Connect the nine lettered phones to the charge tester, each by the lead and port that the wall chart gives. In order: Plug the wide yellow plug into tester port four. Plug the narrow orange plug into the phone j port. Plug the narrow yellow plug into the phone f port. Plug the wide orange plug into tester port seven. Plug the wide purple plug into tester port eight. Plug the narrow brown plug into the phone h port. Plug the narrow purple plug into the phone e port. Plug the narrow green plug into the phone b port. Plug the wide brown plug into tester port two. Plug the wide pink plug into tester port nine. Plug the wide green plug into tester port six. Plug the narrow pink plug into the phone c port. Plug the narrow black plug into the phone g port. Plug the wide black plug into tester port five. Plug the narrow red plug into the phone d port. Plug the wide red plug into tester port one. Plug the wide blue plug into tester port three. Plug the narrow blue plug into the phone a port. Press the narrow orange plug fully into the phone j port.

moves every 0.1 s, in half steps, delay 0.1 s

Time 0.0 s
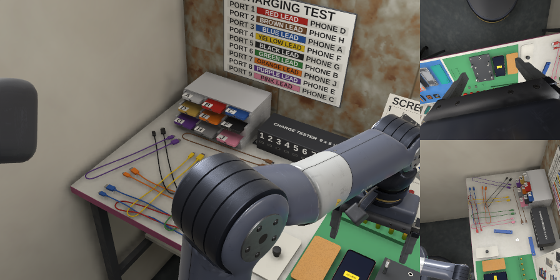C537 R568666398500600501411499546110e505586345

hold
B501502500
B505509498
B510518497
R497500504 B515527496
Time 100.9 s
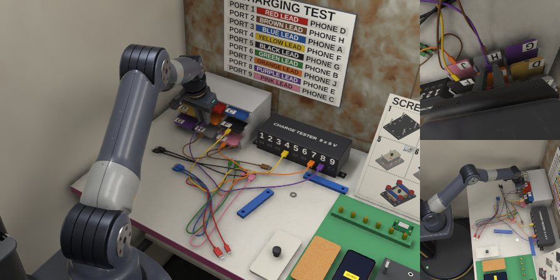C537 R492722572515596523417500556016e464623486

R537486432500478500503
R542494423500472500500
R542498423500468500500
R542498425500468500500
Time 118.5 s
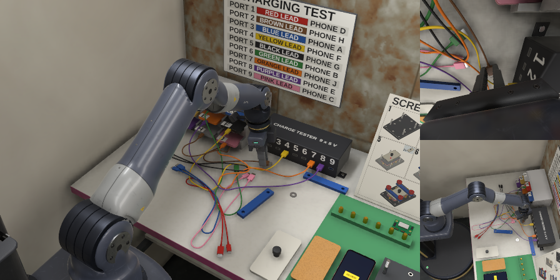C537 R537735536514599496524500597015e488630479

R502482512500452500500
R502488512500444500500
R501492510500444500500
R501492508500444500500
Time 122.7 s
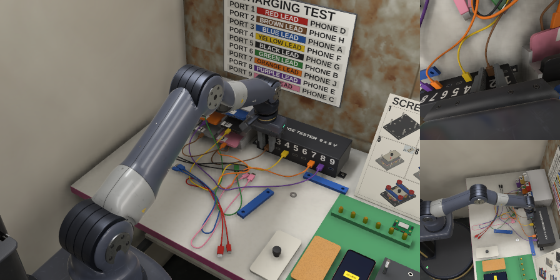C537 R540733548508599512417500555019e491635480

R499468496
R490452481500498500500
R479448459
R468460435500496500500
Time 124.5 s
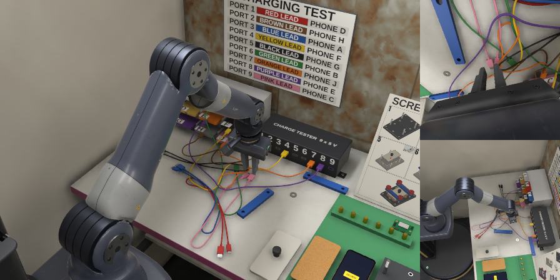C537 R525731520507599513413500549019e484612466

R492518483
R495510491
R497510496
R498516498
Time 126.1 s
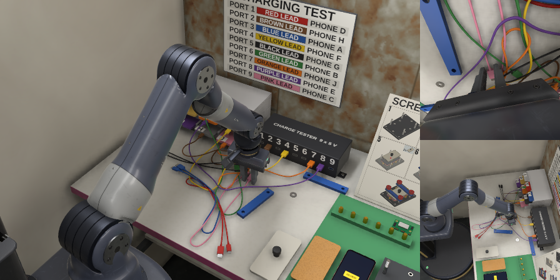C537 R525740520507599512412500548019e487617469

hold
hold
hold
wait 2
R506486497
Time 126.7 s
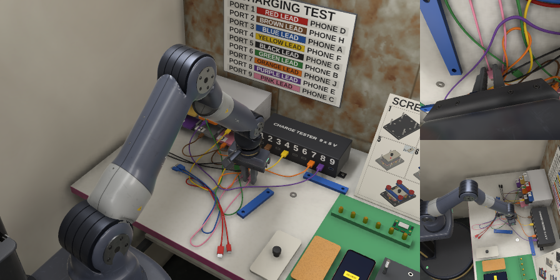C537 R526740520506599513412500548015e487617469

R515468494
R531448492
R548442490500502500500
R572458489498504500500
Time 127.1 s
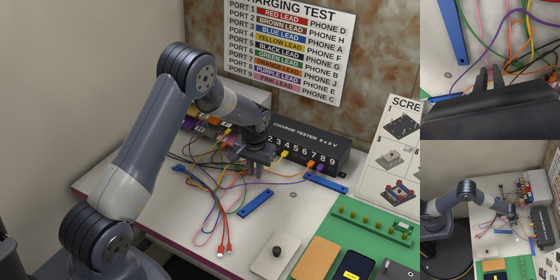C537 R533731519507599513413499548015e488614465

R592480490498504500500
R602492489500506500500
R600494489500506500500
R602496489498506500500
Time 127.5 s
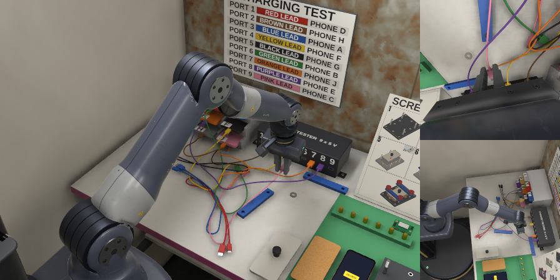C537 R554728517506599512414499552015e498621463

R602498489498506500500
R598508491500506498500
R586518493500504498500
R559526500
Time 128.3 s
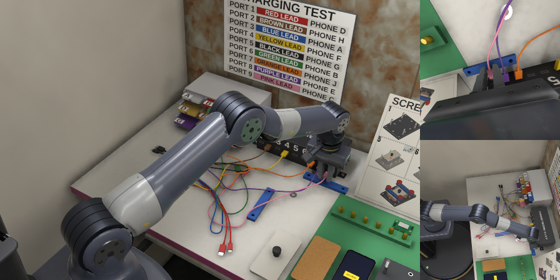C537 R580734516507599511416500555015e512642464

hold
R500500498500502500500
hold
hold
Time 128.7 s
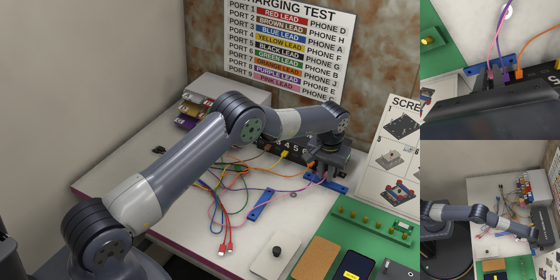C537 R580734516507599511417500556015e512642464

hold
R500496502
R501494504500498500500
R503494506
R505496507
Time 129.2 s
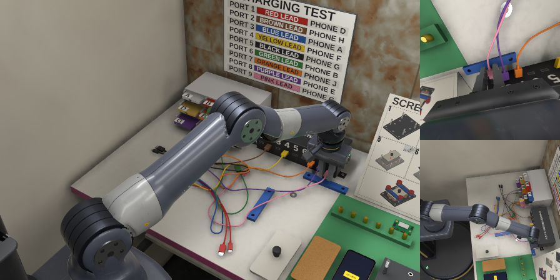C537 R580734517507599511417500555015e512643464

R507498509
R505498509
R507498509
R509498511
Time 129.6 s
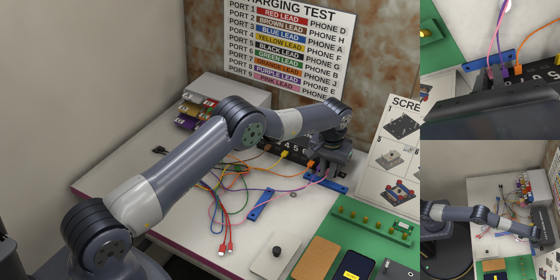C537 R581733518506599510416500555015e513647465

R510500513
R512500516
R512500518
hold
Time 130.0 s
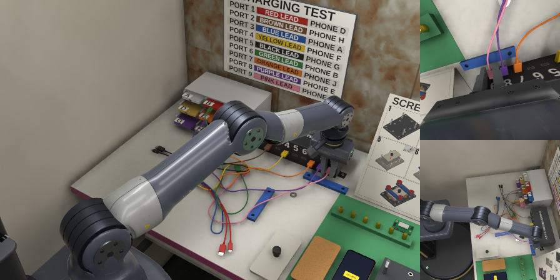C537 R582733519505599509416499555015e514651466

R510500513
R509500509
R505500507
R502500502
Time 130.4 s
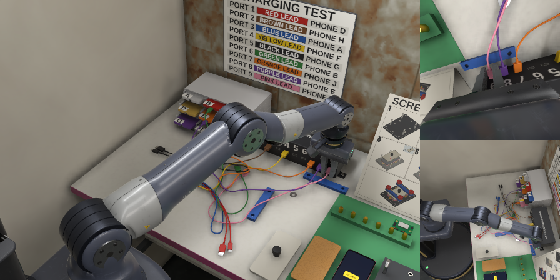C537 R582733519506599510416499555015e514650466

R500500498
hold
hold
R498498498
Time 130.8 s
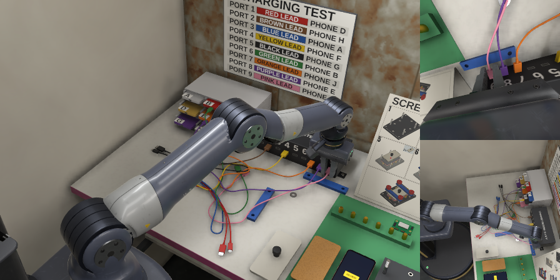C537 R582733519507599511416500555015e513648465

hold
hold
hold
R500498498500500500510
R500498498500500500504
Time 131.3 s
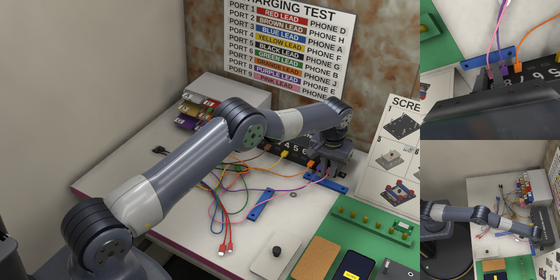C537 R582734519507599511416500555015e513648465

R498498498
R494484499
R488466500
R459464505500490500500
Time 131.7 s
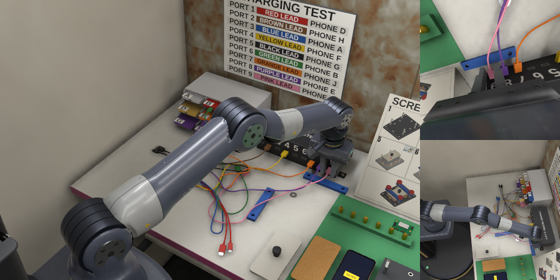C537 R582731519507599511417500555019e512645465

R422476512500476500500
R405484516500468500500
R407486514500464500503
R411486515502462500500
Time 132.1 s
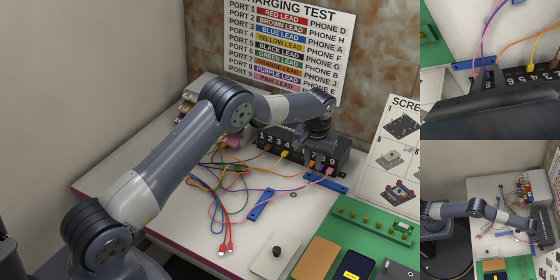C537 R565727522505599512408500539020e503629466

R415484515502462502500
R418484513500462502500
R422486512500462500500
R418486513502462500500
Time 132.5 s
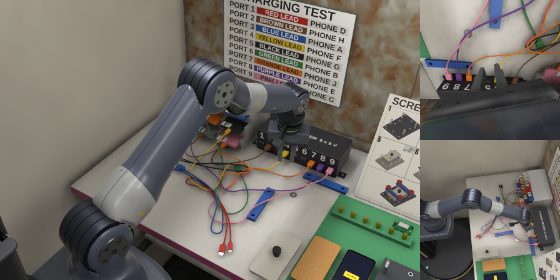C537 R547723526501599514401500510022e494620466

R416486513502464502500
R409486514500462502500
R405488516500464500500
R420498512500474500500
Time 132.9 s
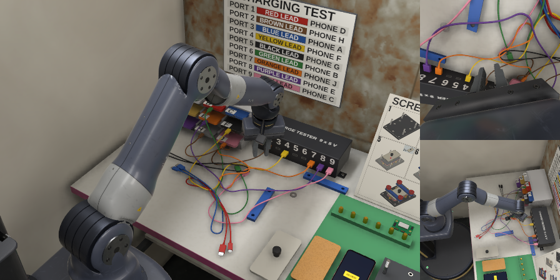C537 R528721529497599514402500481022e484613467

R449514505500488502500
R473516503
R490508499502498500500
hold
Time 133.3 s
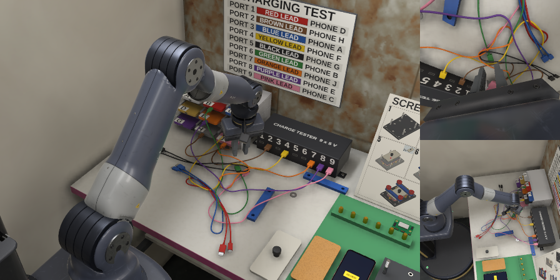C537 R518723531496599514404499473022e481612468

R500498498500500500500
hold
hold
R498514498498500500500
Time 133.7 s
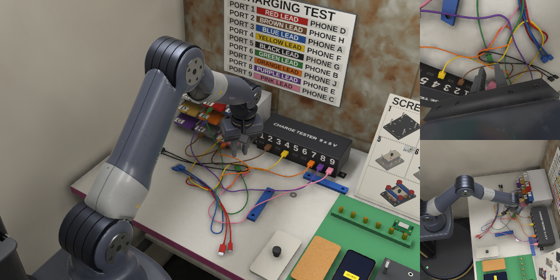C537 R518723531496599514404500472022e481612468

R496530497496500499500
R494536499496500499500
R494532499496500497500
R496524497
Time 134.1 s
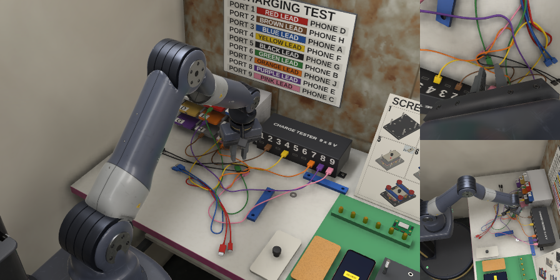C537 R517729531496599511404499472022e482616471

R498514498
R500512498
R500516498
R500518498
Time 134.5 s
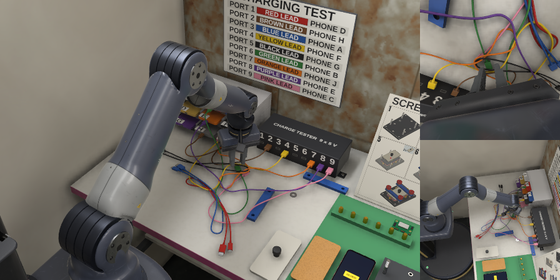C537 R517734531497599510404500472022e483618473

R498518498
R498514498
R500508498
R504504503
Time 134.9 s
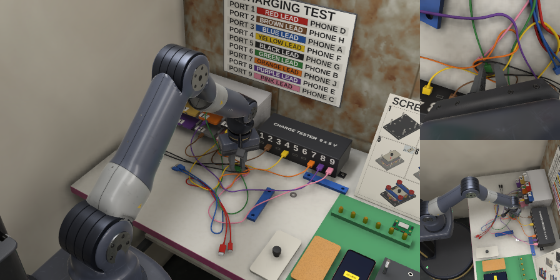C537 R516737531497599510404500472022e484620474

R505500509
R505500507500500500497
R504502503500500500496
R502510500
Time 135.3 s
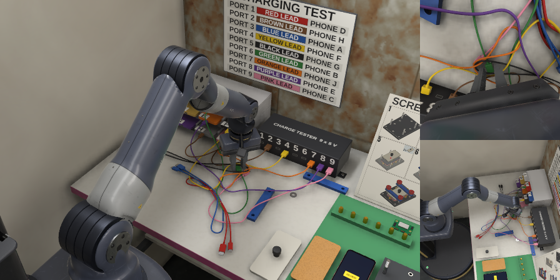C537 R518738532497599510404500472018e485621475

R500518500500500500503
R498516498
R500512498500500500481
hold
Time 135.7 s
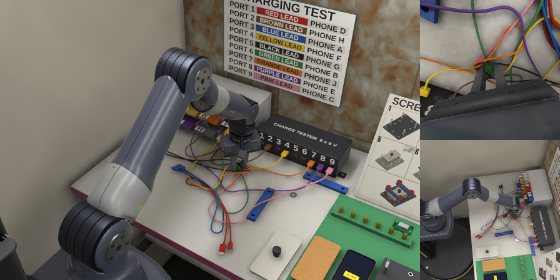C537 R518740533497599511404500472020e485622476

R496506497
hold
hold
hold
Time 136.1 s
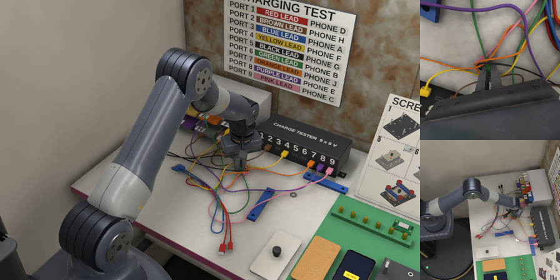C537 R518740533498599511404501473007e485622476

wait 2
R495498495
R495494495500502502500
R497494496500512502500
R499494496500522500500
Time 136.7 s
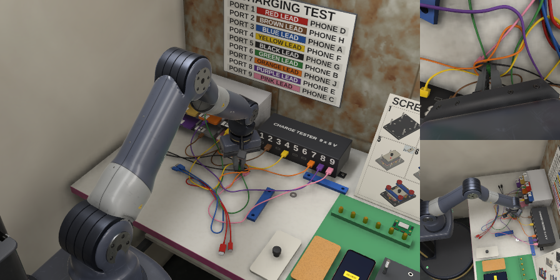C537 R518739532497599511403500476007e485622475

R499496496500526500500
R499496496502528500500
R499498494500528500500
R499500494500524500500
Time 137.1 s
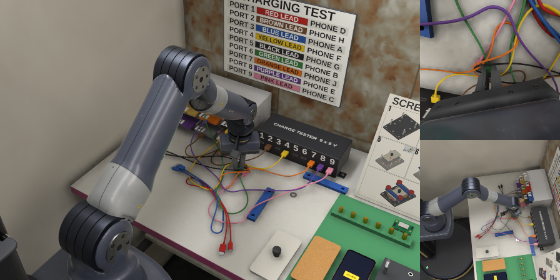C537 R517739532499599511400500497007e484621475

R499504496500514500500
R500506498
hold
R500500498500500500517
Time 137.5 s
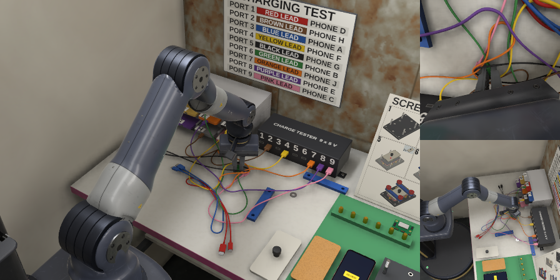C537 R517740531500599511400500503007e484621475

hold
hold
hold
hold
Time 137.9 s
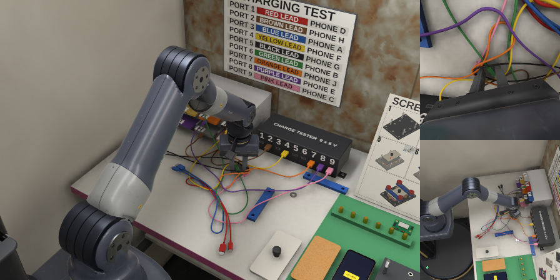C537 R517740531500599511400499503024e484621475

hold
hold
hold
hold
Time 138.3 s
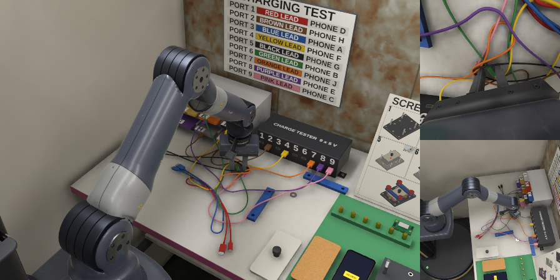C537 R517740531500599511400499503024e484621475

hold
R494498497502492500500
R489498494502482500500
R487498492500478500500
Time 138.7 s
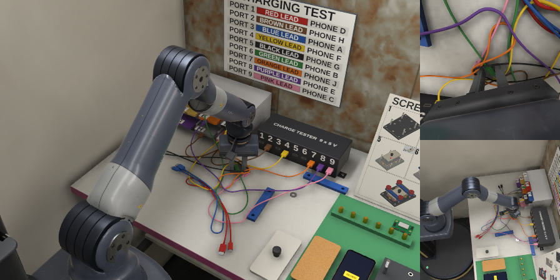C537 R516740531499599512400500497024e484620475

R489498491500478500500
R493496493500486500500
hold
hold
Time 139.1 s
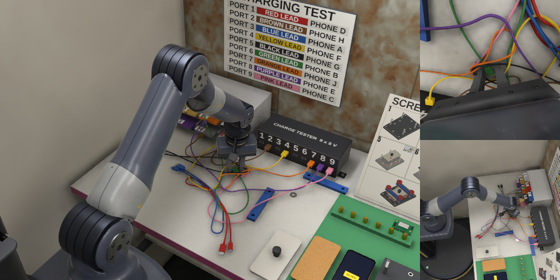C537 R515740530498599511401500486024e483620474

hold
hold
R500500498500488500500
R502500500500474500500
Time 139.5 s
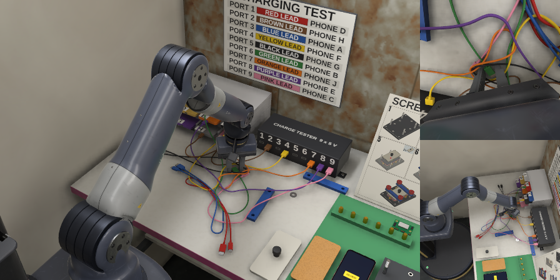C537 R515740530498599511401500483024e483620474

R504498501500468500500
R504498499500470500500
R504498499500482500500
R504500499
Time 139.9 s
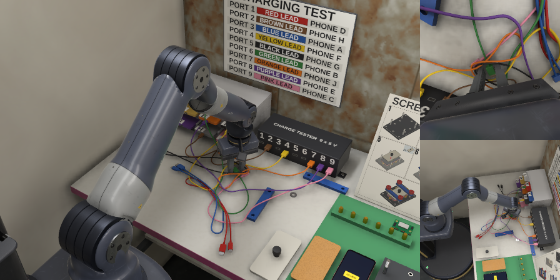C537 R516740530496599510407500463024e484621475

R502502498
R500504498
hold
R500502498500500500490
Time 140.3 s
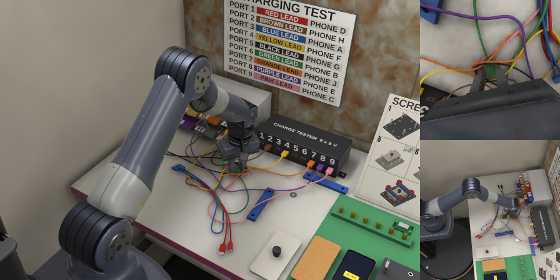C537 R516740530496599510407500463024e485621475

R500502498500500500490
R498502498500500500490
R496502497500500500492
R496502497500500500492
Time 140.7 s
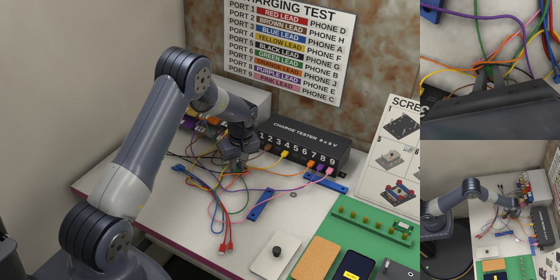C537 R516740530496599510407500463015e485621475

R498502498500500502493
hold
hold
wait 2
R501498490
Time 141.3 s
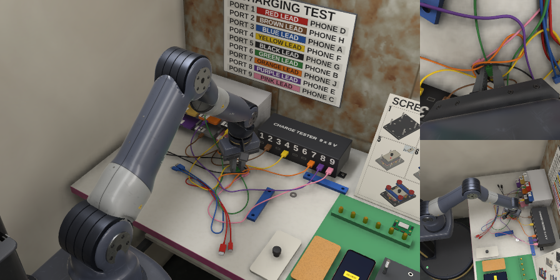C537 R516740530495599510407499463015e485621475

R504492482
R504478482
R504466488
R505458495
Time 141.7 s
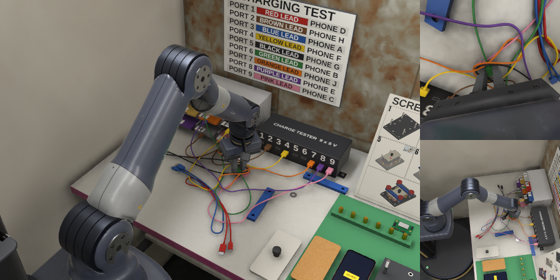C537 R517736527495599510407499463015e485618472

R504458497
R504472499
hold
hold
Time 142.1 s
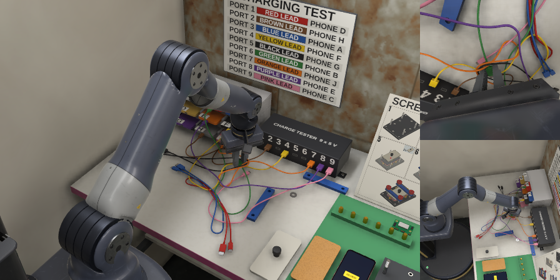C537 R518731527495599510407499463015e484615470

hold
R500488498500486498500
R502478498502474500500
R504472501513474508500
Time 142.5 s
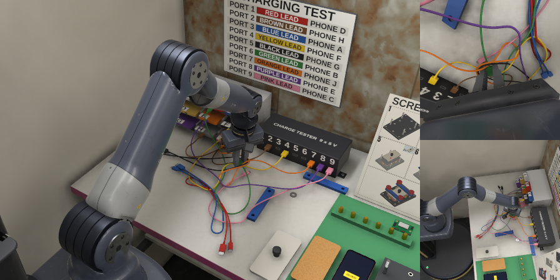C537 R518728527494599510411500454015e483615469

R504470501522482513500
R504464501530492516500
R503462504532500518500
R505462507530508518500
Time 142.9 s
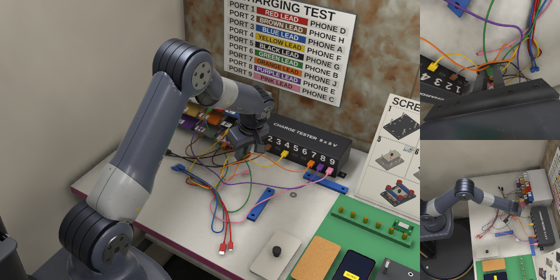C537 R519721528482594529415500448015e487611463

R505464507526514516500
R505476505517512510500
hold
R500498498
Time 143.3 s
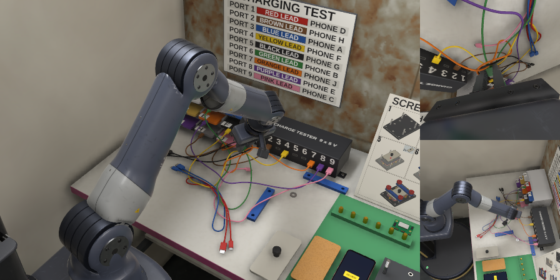C537 R520717530478588542411500454015e488610459

hold
hold
hold
hold
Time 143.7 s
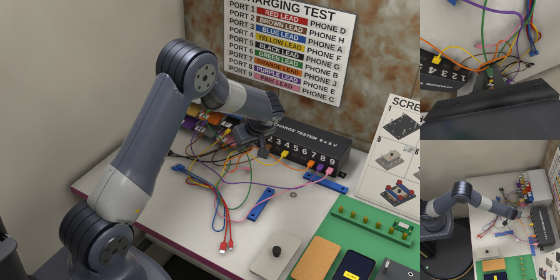C537 R520717530478588542411499454015e488609459

hold
hold
hold
R500496498513508506500
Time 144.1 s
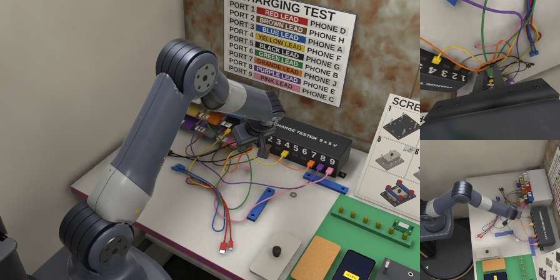C537 R520717530478588542411499454015e488609459

R502494500525514511500
R506494501525516509500
R504496501519514507500
R504496501515512506500
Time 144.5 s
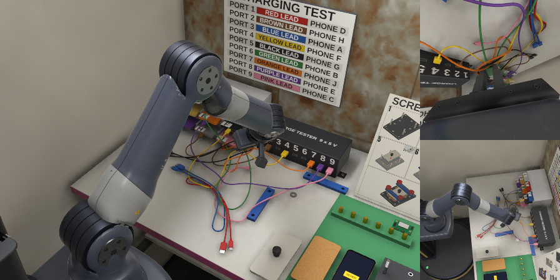C537 R521716530478578558407500464015e490609456

R502496500515512506500
R504496503521516507500
R508496503525522507500
R508498501520522505500
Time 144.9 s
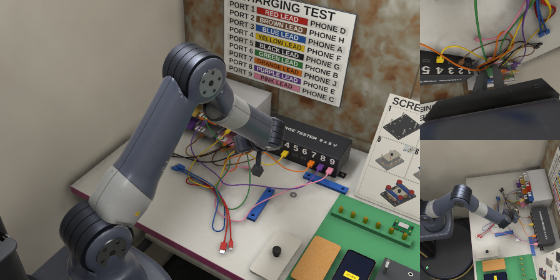C537 R523716531482568571403500476015e492610455

R508498499514518502500
R506498499512516502500
R506498501512518502500
R510498503514524502500
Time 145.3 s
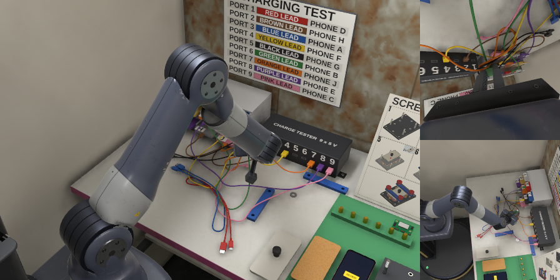C537 R524716531492560579401500490015e493610454

R514498502514530502500
R510500499508522501500
hold
hold
